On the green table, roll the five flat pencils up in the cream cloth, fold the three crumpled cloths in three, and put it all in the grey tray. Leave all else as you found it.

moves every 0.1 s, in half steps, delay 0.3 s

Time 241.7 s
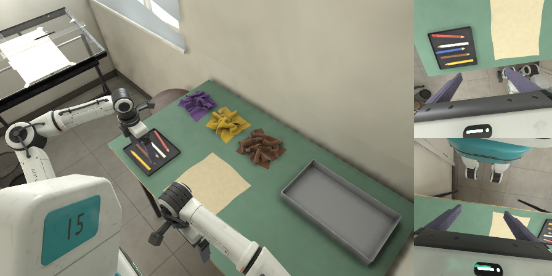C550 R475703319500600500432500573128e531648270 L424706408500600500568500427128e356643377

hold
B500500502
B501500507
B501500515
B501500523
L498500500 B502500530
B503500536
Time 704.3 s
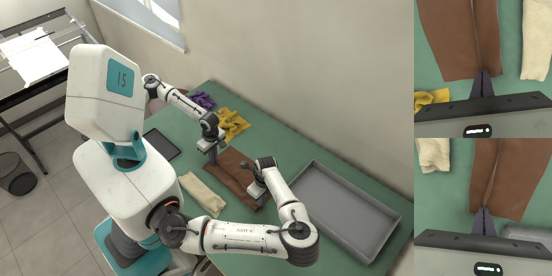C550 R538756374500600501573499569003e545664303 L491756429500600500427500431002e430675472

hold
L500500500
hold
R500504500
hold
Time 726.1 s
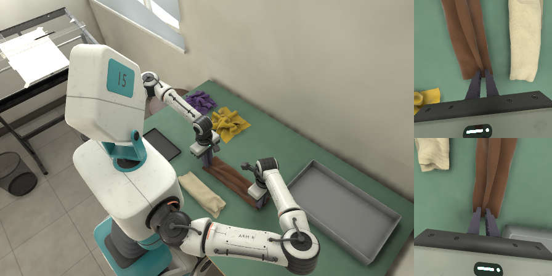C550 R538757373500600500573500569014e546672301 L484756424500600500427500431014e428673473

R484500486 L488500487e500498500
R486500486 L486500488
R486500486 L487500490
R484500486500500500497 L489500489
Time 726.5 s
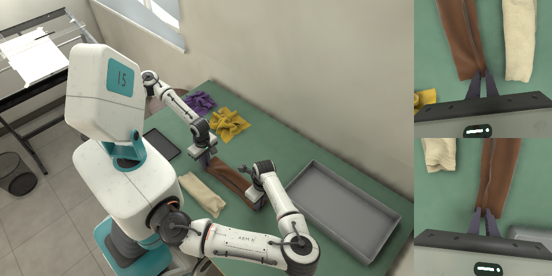C550 R535756371500600500573500569014e545672298 L481756422500600500427500431014e428672473

R486500488500500500509 L491500489
R489500489 L491500491500502502497
R489500491 L491500493500502502509
R491500491 L493500493500500500500
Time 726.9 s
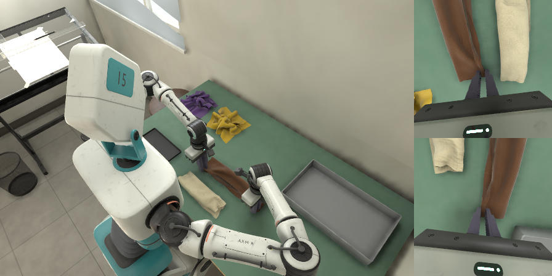C550 R532756368500600501573500569014e544672295 L479756419500600500428500431014e428672473

R493498493 L497496494
R496492497 L499492494
R496486498 L499486494
R494482499 L499482494
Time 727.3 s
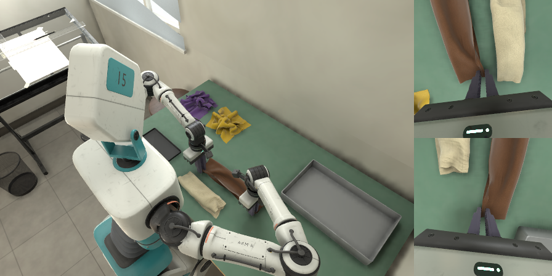C550 R530756366500600501573500569013e544672293 L477756418500600500427500432013e428672473

R494478501 L503478494
R496476502 L505478495
R497476506 L510474497
R498472514 L514472498
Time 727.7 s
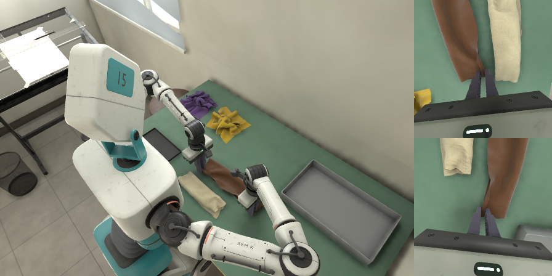C550 R528753365500600501573500569013e544672293 L477753416500600500427500432013e429671472

R503468524 L520468502
R506464530e505476528 L525464505
R506466530e504474532 L525466505
R505470528 L525470505
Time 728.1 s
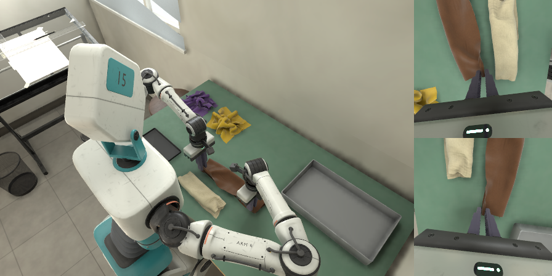C550 R528747368500600501573500569013e544670294 L480747416500600500427500432013e430668471

R505476522 L521476506
R504484516 L515484504
R501492508 L506492501
hold
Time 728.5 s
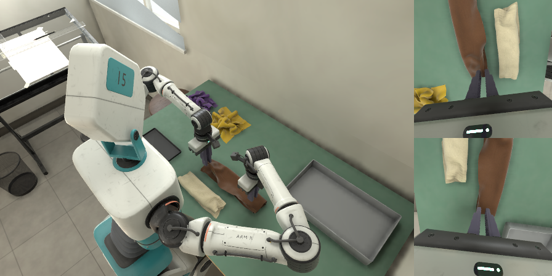C550 R529740374500600500573500569013e545665300 L485740417500600500427500432013e431665469

hold
L500500500500500500497
L500500500500500500508
hold
L500500500500500500497
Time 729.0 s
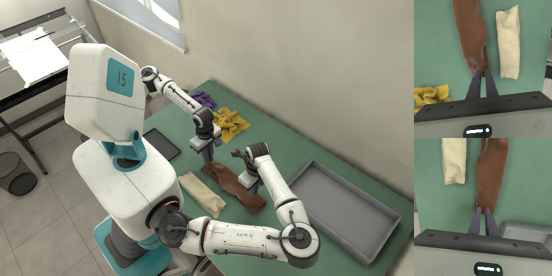C550 R529738375500600500573500569013e545664302 L486738417500600500427500432013e432664469

hold
hold
hold
L500500500500500500497
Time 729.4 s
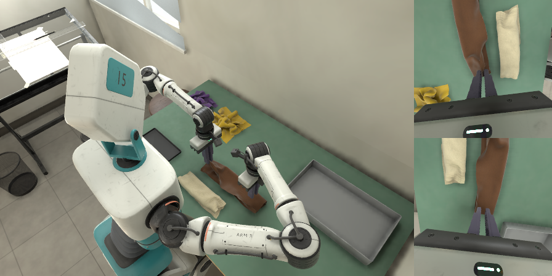C550 R529738375500600501573500569013e545664302 L486738417500600500427500432009e432664469

hold
hold
L500500500500500500508
hold
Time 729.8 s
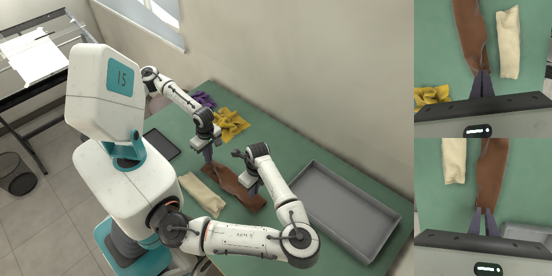C550 R530738375500600501573500569013e545664302 L486738417500600500427500432002e432664469

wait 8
L503500506500500500506
L505502511
L510502519
L515500524
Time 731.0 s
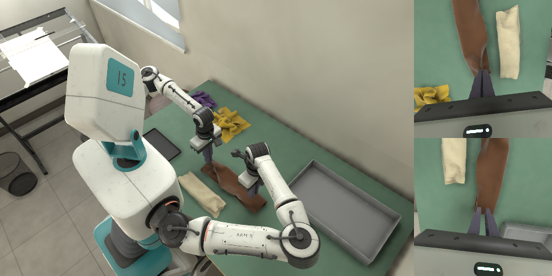C550 R530738375500600501573500569013e545664302 L486738417500600500427500432003e432664469

L517500528
L518502532e494496503
L518502532
L520502530
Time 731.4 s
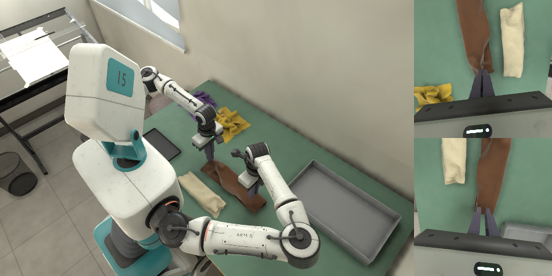C550 R529738375500600501573500569013e545664302 L489738421500600500427500432003e431665469

L518506530
L520508532
L522512534
L522516534
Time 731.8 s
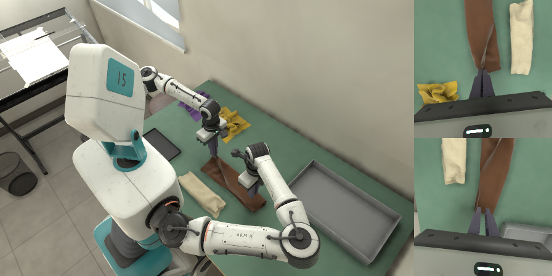C550 R529738375500600501573500569013e545664302 L493739428500600500427499432003e431665470

L520518532
L519516528
L515512520
L510508513
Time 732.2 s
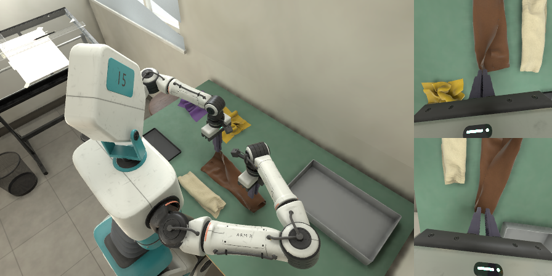C550 R530738375500600501573500569013e545664302 L497741435500600500427499432003e431667470

L505504507
hold
hold
hold
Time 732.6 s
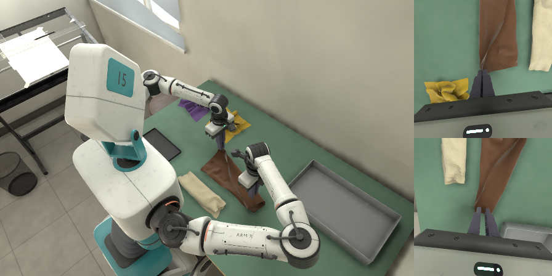C550 R530738375500600501573500569013e545664302 L500744440500600500427500432003e432670470

R500500500500500500503
R498504500500504500500
R496508497500508500506
R491514493500512500500
R489518491500516500504
R487522491500520500500
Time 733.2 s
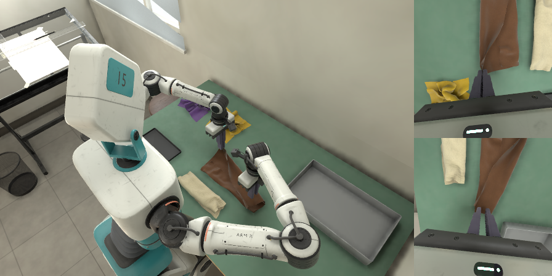C550 R529738375500600501574500568016e545664302 L501744440500600500427500432003e432670470

R487524491500522500504
R487526490500522500500
R489526491500520500500
R491524493500516500500
